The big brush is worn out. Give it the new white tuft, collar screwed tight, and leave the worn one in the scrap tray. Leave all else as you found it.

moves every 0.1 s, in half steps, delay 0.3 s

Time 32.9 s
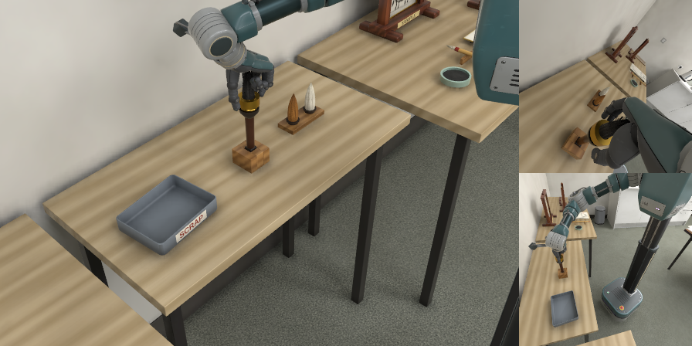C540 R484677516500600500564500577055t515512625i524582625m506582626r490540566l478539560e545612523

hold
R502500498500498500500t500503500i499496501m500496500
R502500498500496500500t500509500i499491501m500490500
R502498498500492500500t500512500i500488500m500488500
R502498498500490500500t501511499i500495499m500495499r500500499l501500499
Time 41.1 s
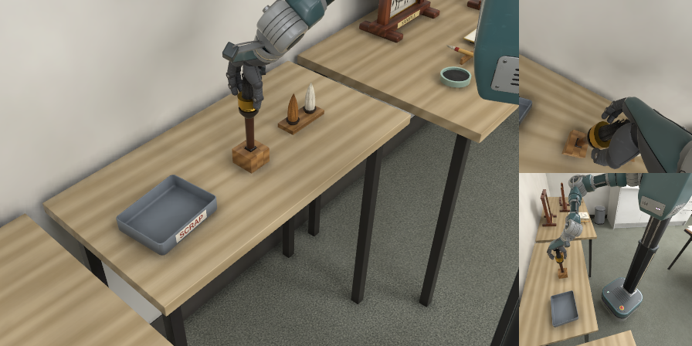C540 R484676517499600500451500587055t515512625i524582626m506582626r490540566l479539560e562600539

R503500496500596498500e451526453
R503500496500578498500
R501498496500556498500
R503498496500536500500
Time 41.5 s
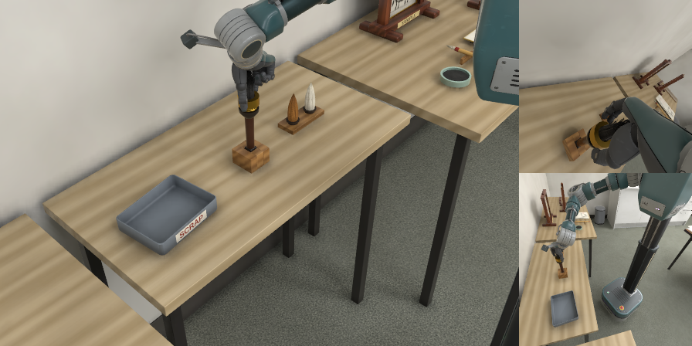C540 R484676517499600500527500596055t515512625i524582626m506582626r490540566l479539560e550609529

R500498498500518500500
hold
hold
Rt500501500m500498500
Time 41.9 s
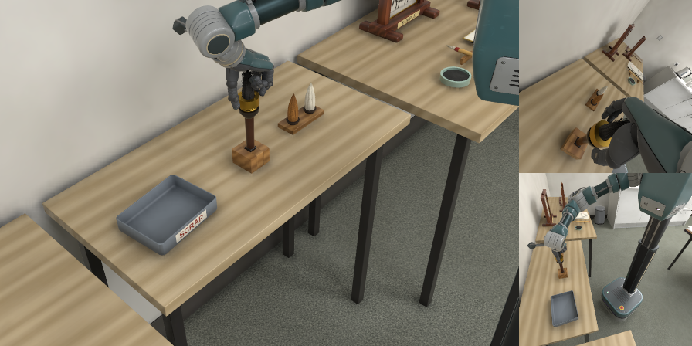C540 R484676516500600500566500575055t515512625i524582626m506582626r490540566l479539560e544612523

R501496496502496500500t500507500i500494500m500493500
R501496496502492500500t500512500i500488500m500488500
R502496498500490500500t500503500i500495500m500496500
R502498498500486502500t501509498i499497499m500496498r500500499l500500499
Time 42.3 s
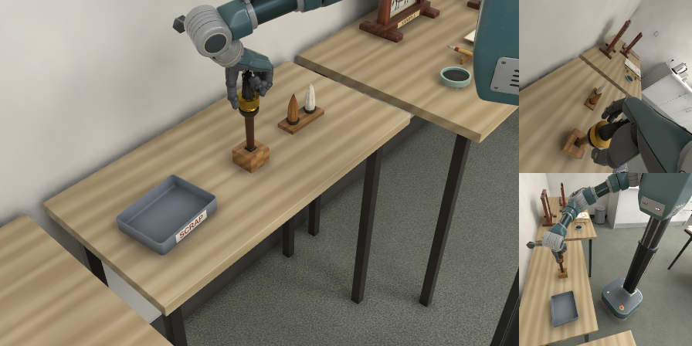C540 R484676517500600500568500573054t515512625i524582626m506581626r490540566l479539560e544612522

R500498498500478502500t502525494i499492498m500489496r500500497l500500497
R501498496500462500500t503539487i498483496m499481493
R501496496500450500500t503538486i498482495m499480493r500500497l501500497
R502496498500438500500t503540484i498478494m499476491r500500497e523476530
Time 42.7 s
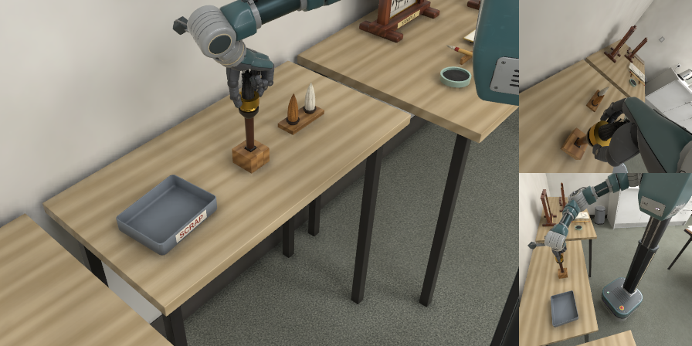C540 R484676517500600500561500579041t516519624i523575625m506575625r490540566l479539559e545611524

R502496498500432500500t502539485m500477492r500500497l500500498
R500496498500426500500t502537486i498480495r500500497l500500498
R501496496500424502500t501534488i498482496m501480493r500500497l500500498
R501496496500430502500t501531490i498485497m501482495r500501497l500501498e541472535
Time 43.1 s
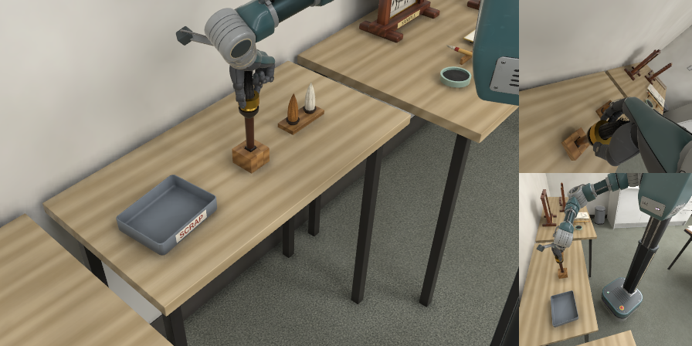C540 R484676516500600500526500597038t516522624i524574625m505575625r490540562l479540556e548608528

R503496496500438500500t500528491i498486497m501485495l500501498
R500496498500446500500t500525493i499488498m500485496
R500496498500452500500t499523494i499489498m500486496r499501499l500501499
R501496496500454502500t499522494l500501499
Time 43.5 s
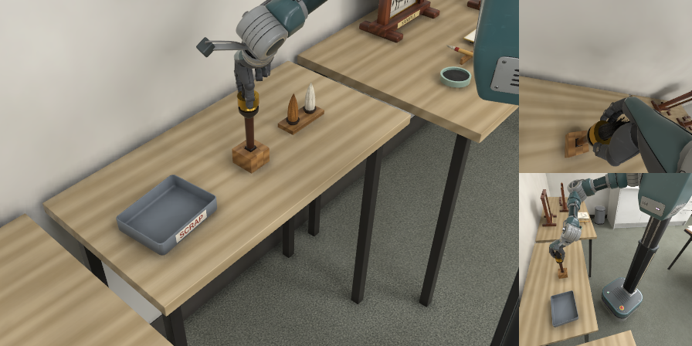C540 R484676516500600500474500596038t516521624i524573625m506574626r490540558l479540553e557603536

R501496496500452502500t499522495i498490498m500487496r500501499e531476520
R503496496500448500500t500521495r500502499
R503496496500444500500t501524494i498489498m500486496
R502496498498440500500t502526493m500485495
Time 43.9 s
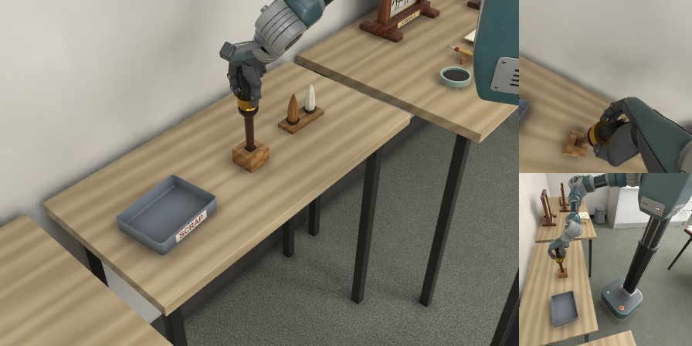C540 R484676516500600500441500581039t515520624i524573626m506575626r490541557l478541551e564599540

R502492498498434500500t503528492i499488497
R502488498500434502500m500484495e532468516
R501482496500438502500e522462514
R501478496500452500500t503528492i498488497
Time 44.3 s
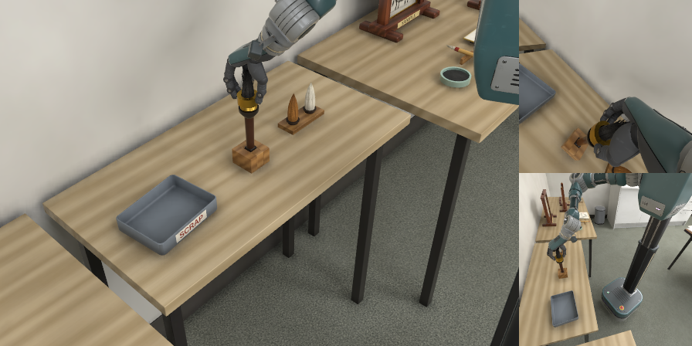C540 R484675516500600500413500549039t514520624i524573626m506574626r490543556l478542551e571594544

R500478498500468500500
R500486498498482502500
hold
R503498496500500500500
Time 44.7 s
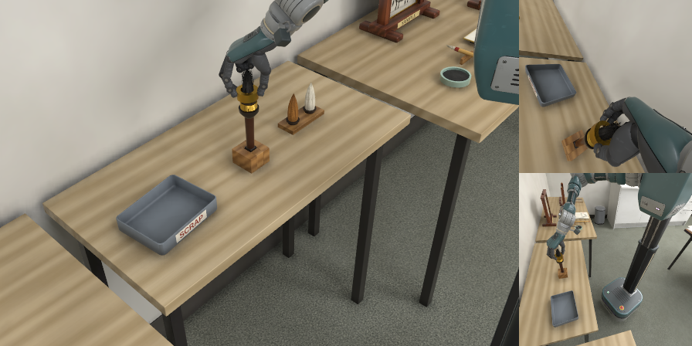C540 R484671516500600500401500510038t514520624i524573625m506574626r490543556l478542551e576587547

hold
hold
hold
hold
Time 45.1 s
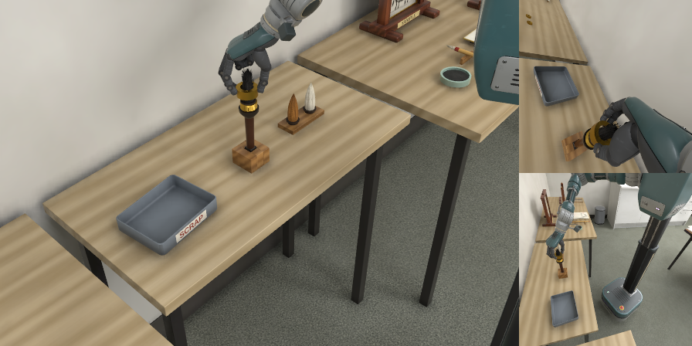C540 R484671516500600500400500506038t515520624i524573625m506574626r490543556l478542551e577586547

hold
R503500496
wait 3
R500484498
R500466498
R500440498
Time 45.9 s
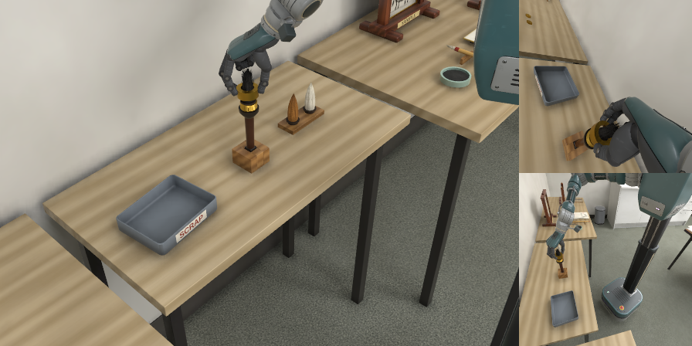C540 R485671516500600499400500506038t515520624i524573625m506574626r490543556l478542551e577586547

R502422498
R502418498
R502426498
R501446496
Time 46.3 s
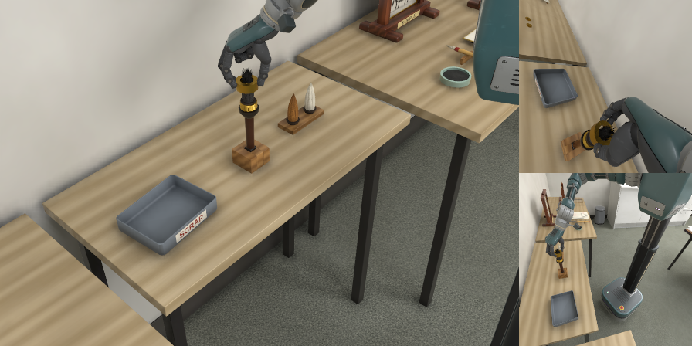C540 R484664516500600500400500506038t515520624i524573625m506574626r490543556l478542551e578583548

R500466498
R500482498
hold
hold
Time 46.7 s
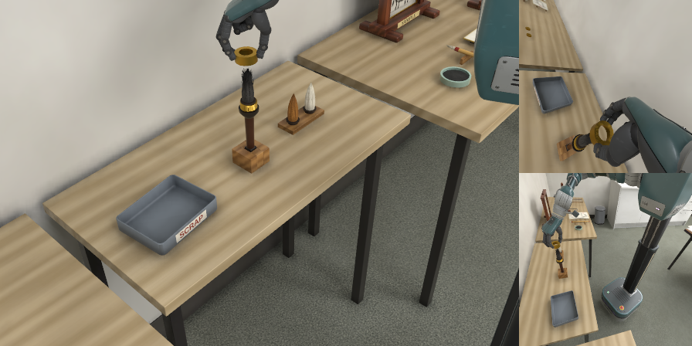C540 R485649516500600499400500506038t515520624i524573625m506574626r490543556l478542551e582578549

Rt503529492i498487497
hold
R494494497501498506500
R484488499501496516500e506494501
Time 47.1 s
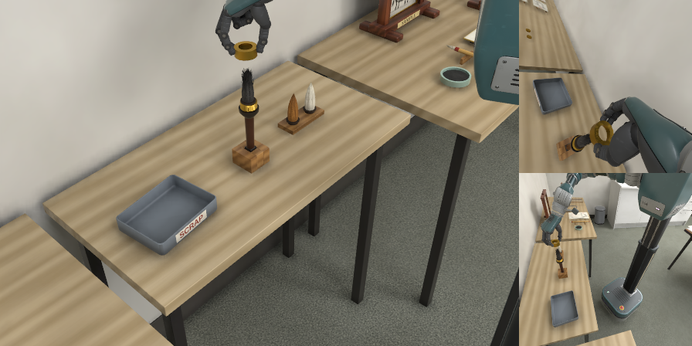C540 R485647516500600499400500506038t515520624i524573625m506574626r490543556l478542551e582577549

R465480500503492531500e512498502
R451470500504488545500e514512500
R444462494507482554500e514528498
R443456490508476560500
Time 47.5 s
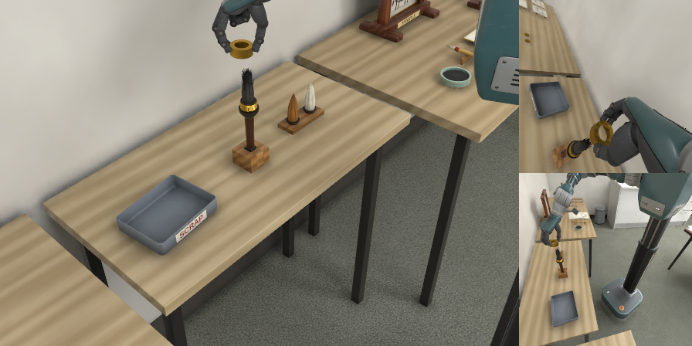C540 R482646517492600500400492504038t515520624i524573625m506574626r490543556l478542551e583577549

R452456482508470558500
R464462471509466552500
R474464465512462547500t503528492i498488497
R487470457519454544500
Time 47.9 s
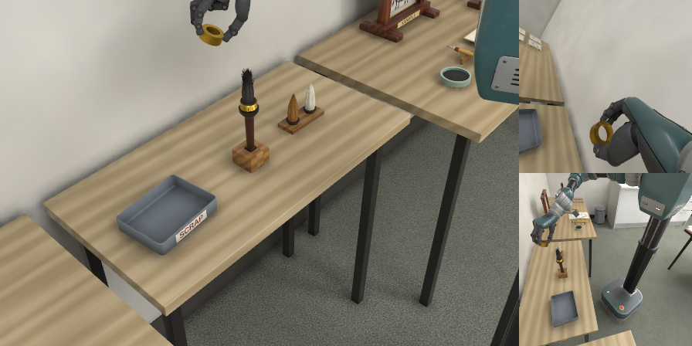C540 R468637516454589500412454488038t515520624i524573625m506574626r490543556l478542551e585582549

R503480450524444537500
R523498447530438524500
R541510450533436510500e492498501
R559528462536436494500t501529491i498487497
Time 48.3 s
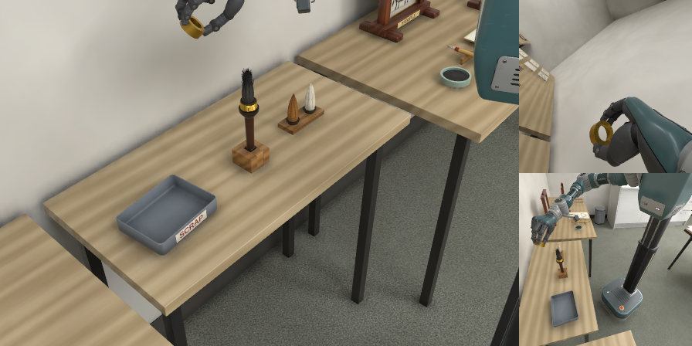C540 R463630507429569489440432458039t516520624i524573625m506574626r490543556l478542551e588597546

R573540478538440480500
R580548498540446466500
R582550516540452458500
R582548530538456454500
